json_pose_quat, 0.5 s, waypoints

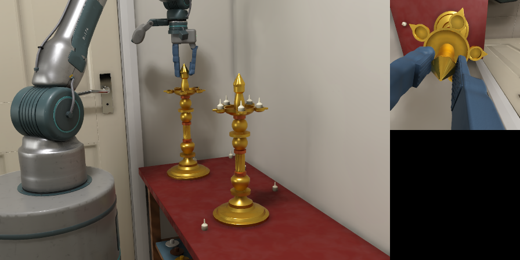R 504 376 361, 0 0 -100, -91 41 0, 29. Base. Camera -44 -1100 520, 36 90 -22, 92 -38 -3
{"arm": {"position": [0.504, 0.376, 0.361], "rotation": [0.002, 0.545, -0.838, -0.001], "gripper": 0.029}, "base": [0.000, 0.000, 0.000]}

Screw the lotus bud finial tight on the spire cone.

{"arm": {"position": [0.511, 0.383, 0.361], "rotation": [0.001, 0.241, -0.971, 0.001], "gripper": 0.000}}
